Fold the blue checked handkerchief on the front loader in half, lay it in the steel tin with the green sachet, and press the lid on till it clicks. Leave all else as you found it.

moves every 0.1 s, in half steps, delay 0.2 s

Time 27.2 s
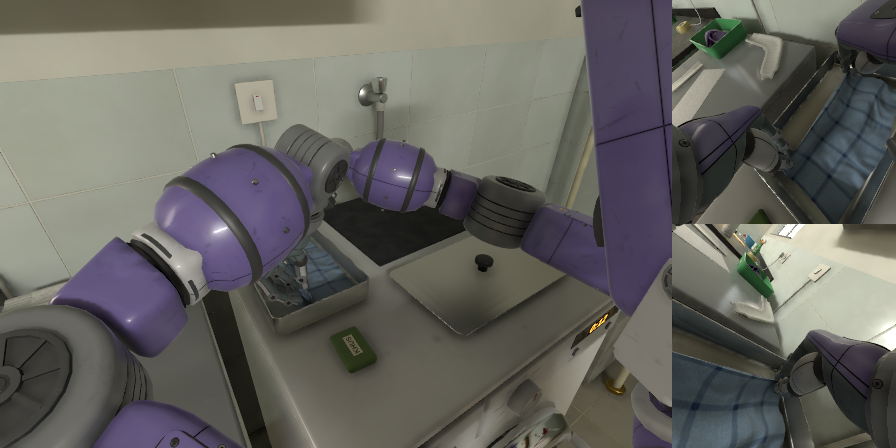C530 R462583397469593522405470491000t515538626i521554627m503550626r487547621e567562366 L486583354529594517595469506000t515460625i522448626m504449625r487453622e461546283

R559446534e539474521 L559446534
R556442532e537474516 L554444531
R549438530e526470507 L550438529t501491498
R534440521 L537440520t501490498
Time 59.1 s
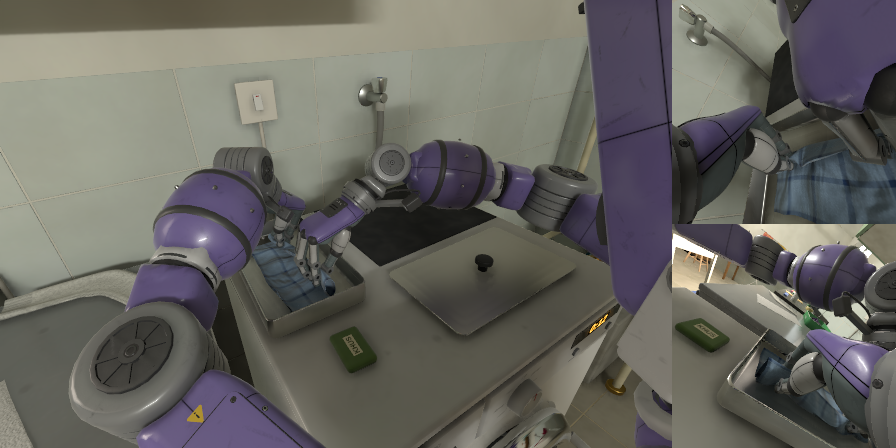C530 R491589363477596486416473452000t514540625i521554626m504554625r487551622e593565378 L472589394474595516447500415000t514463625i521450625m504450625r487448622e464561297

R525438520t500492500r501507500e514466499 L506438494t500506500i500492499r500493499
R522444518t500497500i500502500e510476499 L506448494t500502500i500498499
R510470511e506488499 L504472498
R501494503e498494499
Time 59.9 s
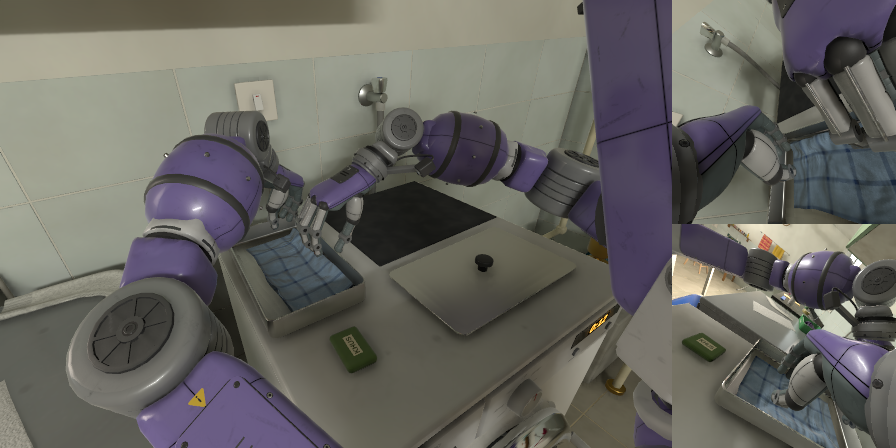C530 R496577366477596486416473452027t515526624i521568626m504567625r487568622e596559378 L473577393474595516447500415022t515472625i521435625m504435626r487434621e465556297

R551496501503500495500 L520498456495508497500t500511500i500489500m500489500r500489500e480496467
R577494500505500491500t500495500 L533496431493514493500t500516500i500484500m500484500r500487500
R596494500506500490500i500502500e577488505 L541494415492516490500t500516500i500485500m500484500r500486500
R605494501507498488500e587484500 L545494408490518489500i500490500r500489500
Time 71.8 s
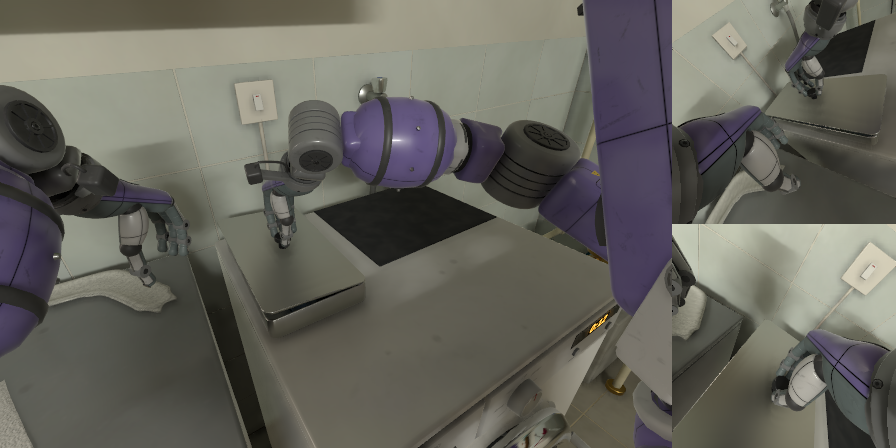C530 R475576376491600500452496588021t515526624i522561626m504562625r487556621e566543359 L441565343500600500483500401052t515487625i521420626m504419626r487419621e452555261

R510502506
R510500506
R507500504
R502504501503500495500
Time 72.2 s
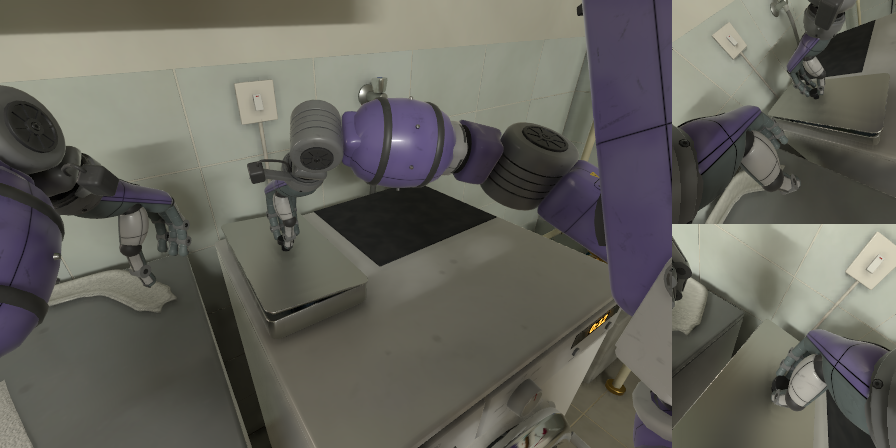C530 R477577376492600497452499588021t515526624i522561626m504562625r487556621e567544360 L441565343500600500483500401052t515487625i521420626m504419626r487419621e452555261

R498508499505500491500
R497508498505500491500
R497508498504500493500
R498508499503500495500
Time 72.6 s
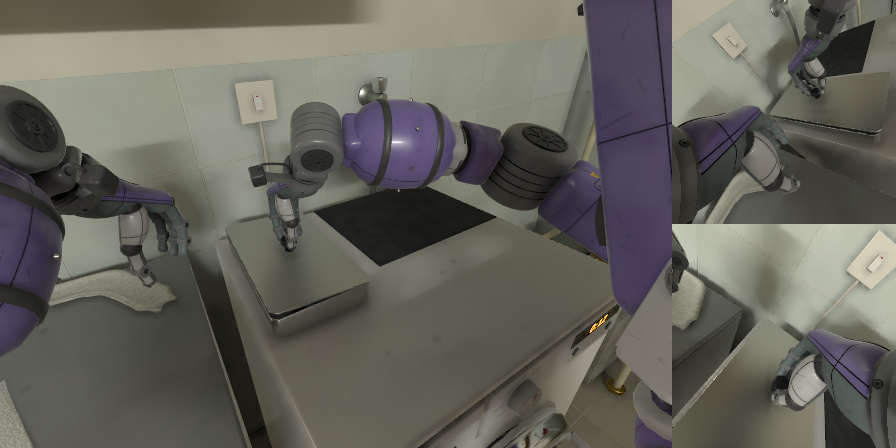C530 R477578377496600499452499588021t515526624i522561626m504562625r487556621e565544359 L441565343500600500483500401052t515487625i521420626m504419626r487419621e452555261

R498508499
R500506500
hold
hold
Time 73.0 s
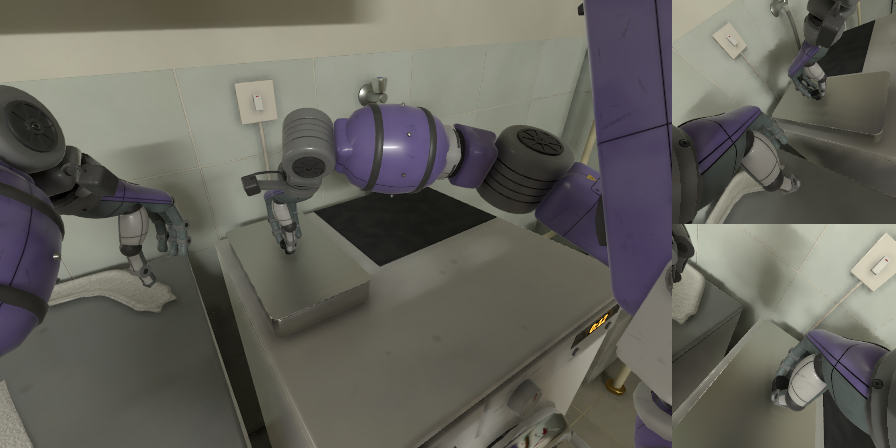C530 R477579377499600501452499588021t515526624i522561625m504562625r487556621e564544358 L442565343500600500483500401052t515487625i521420626m504419626r487419621e452555261

R500508500t503528491i498482493m500493498
R500514500t505541482i498474488m501489496
R500520500t506541481m501488495
R502526501t506542480i499472487m501487495r500499500
R499530502t506541481
R499532502t505542480i498474488
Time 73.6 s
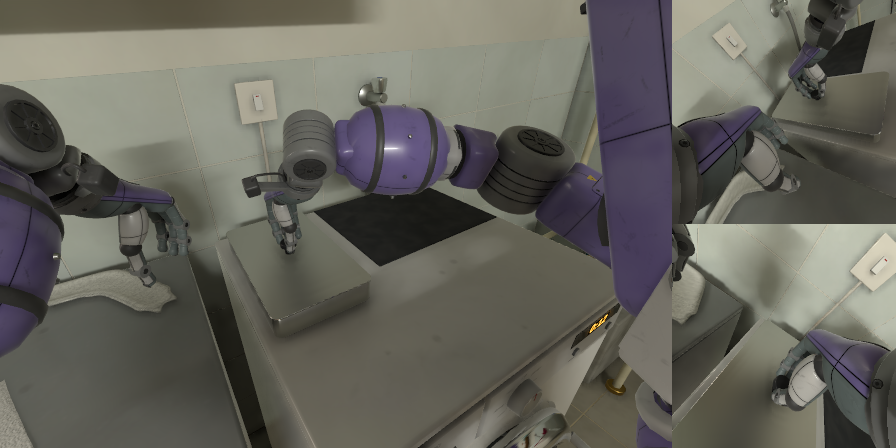C530 R477580376498600502452498588019t515527624i522561625m504562625r487555621e565544359 L442565343500600500483500401052t515487625i521420626m504419626r487419621e452555261

R499534502
R499536502
hold
R499536502
hold
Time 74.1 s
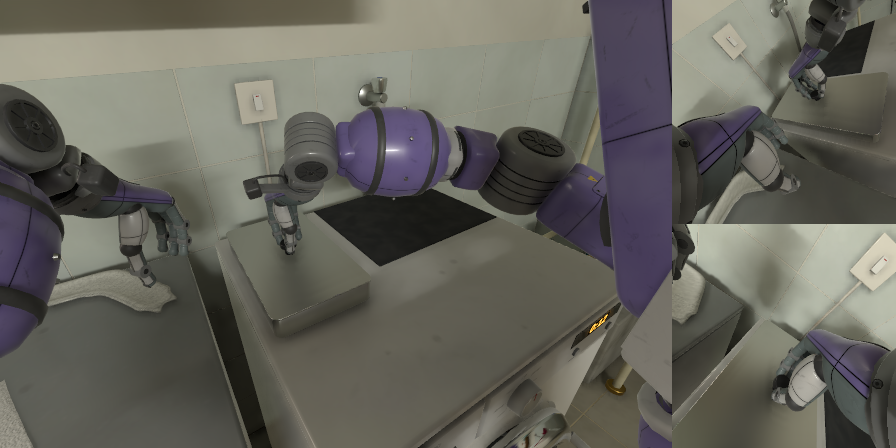C530 R477580376498600502452497588019t515528624i522561626m504562625r488555621e565545359 L442565343500600500483500401052t515487625i521420626m504419626r487419621e452555261

R499538502
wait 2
R498504503t502522493i499486496m500493498
R499502502t500499500i500499500m500499500
Ri500501500m500501500r500501500
R501500498t500499500i500502500m500502500r500502500
R501480498t500499500i500502500m500502500r500503500
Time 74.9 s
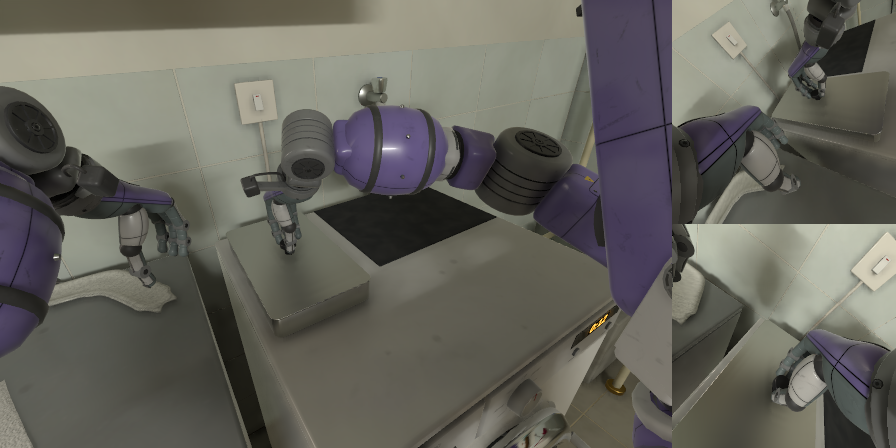C530 R477580377499600501452499588023t515525624i522562626m504563626r488555621e564545358 L441565343500600500483500401052t515487625i521420626m504419626r487419621e452555261

R506452499t500498499i500502499m500502499r500504500
R527432491t500494500i499509499m500508500r500513500
R552424480t500490500i499514500m500513500r500518500
R574432475t500488500i499516500m500516500r500521500e558454519
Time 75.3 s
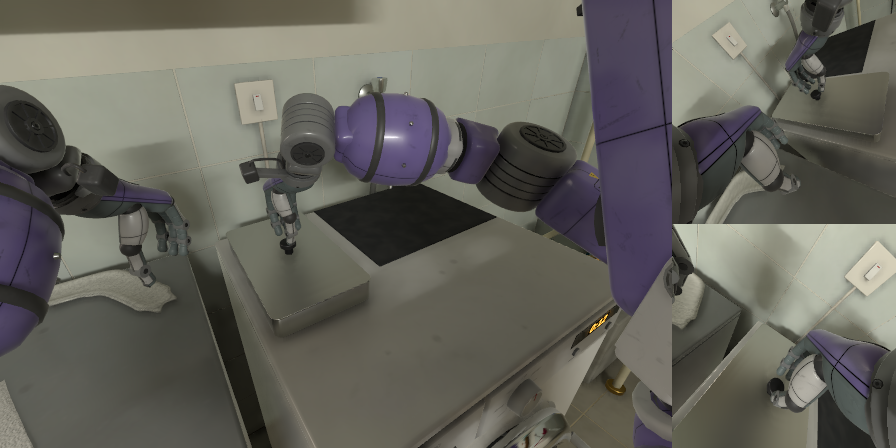C530 R479571376499600501452499587029t515523624i522566625m504567625r487561621e565541357 L441565343500600500483500401052t515487625i521420626m504419626r487419621e452555261

R582444473t500491500m500511500r500515500e569456521
R574456475
R556468481
R530484490
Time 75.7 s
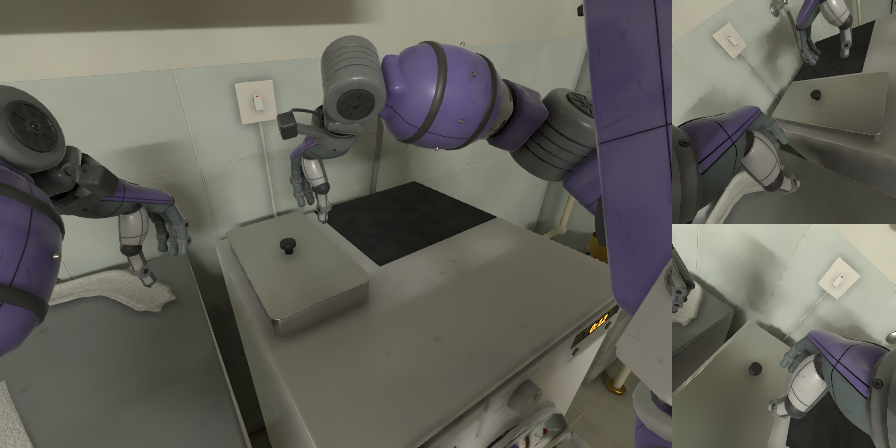C530 R495559370499600501452498588056t515511624i521582625m504582625r487582621e579532362 L442565343500600500483500401052t515487625i521420626m504419626r487419621e452555261

hold
R501500498t500501500
hold
hold
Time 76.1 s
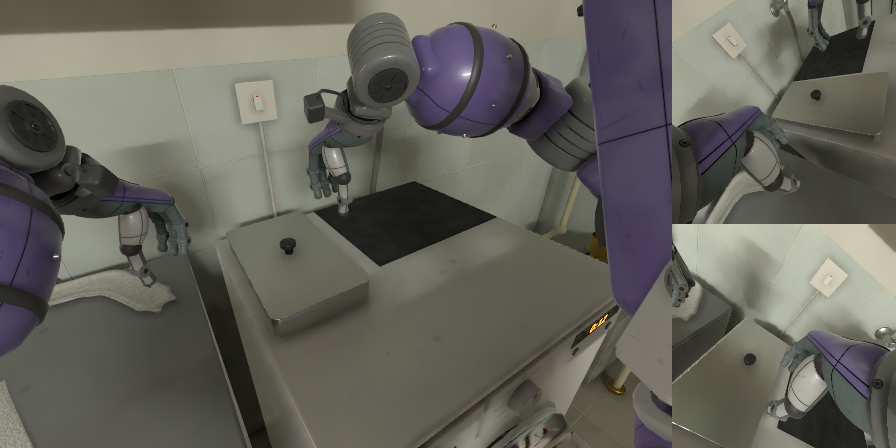C530 R499556369499600501452499588057t515511624i521582625m504583625r487582621e582531362 L441565343500600500483500401052t515487625i521420626m504419626r487419621e452555261

hold
hold
hold
hold
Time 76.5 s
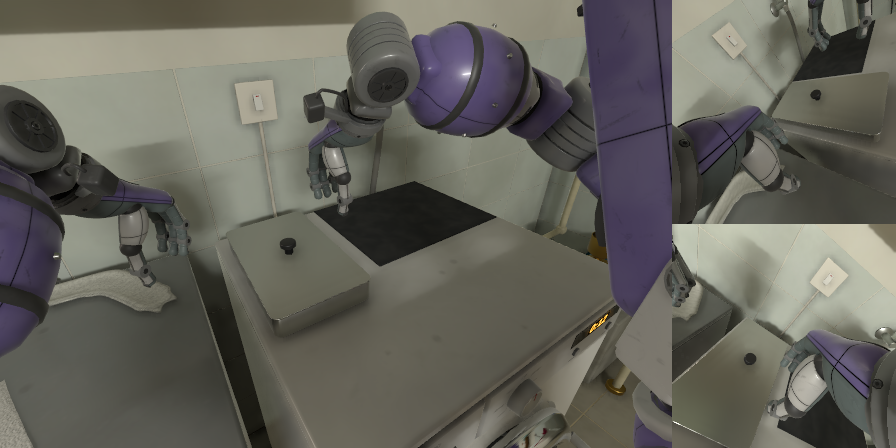C530 R499556369499600501452499588056t515511624i521582625m504583625r487582621e582531362 L441565343500600500483500401052t515487625i521420626m504419626r487419621e452555261

hold
hold
hold
hold
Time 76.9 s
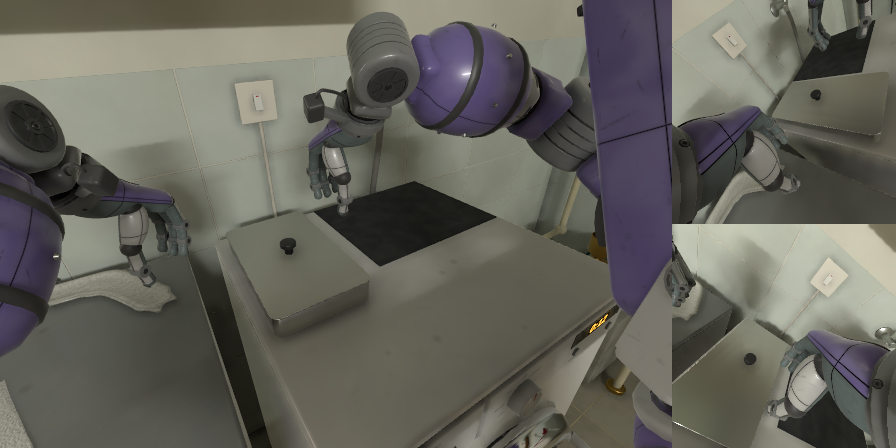C530 R499556369499600501452499588056t515511624i521582625m504583625r487582621e582531362 L441565343500600500483500401052t515487625i521420626m504419626r487419621e452555261

done
